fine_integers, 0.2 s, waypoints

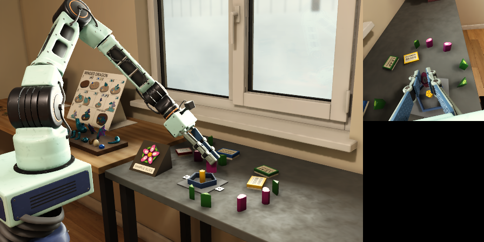R 513 -165 903, 20 -68 -70, -96 -29 0, 18. Base. Camera -394 -875 1343, 71 65 -27, 67 -74 -4
51303,-16463,90290,20388,-15104,8463,1761,0,0,0

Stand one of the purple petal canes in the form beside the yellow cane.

51200,-16120,89203,20406,-15087,8461,141,13,-17,0
